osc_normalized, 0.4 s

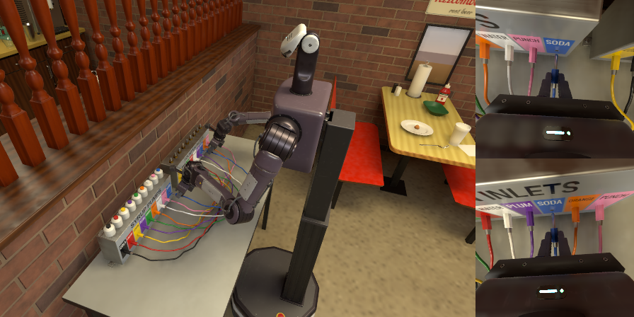R 553 -320 844, 42 1 -91, 3 -100 0, 13. L 541 79 844, 42 1 -91, 3 -100 0, 13. Base. Camera -48 1010 1878, 24 -76 -60, -94 -34 5

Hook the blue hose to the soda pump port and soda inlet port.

[0.131, 0.004, 0.002, -0.003, -0.012, 0.002, 1.00, 0.131, 0.005, 0.004, -0.005, -0.021, 0.003, 1.00, 0.000, 0.000, 0.000]
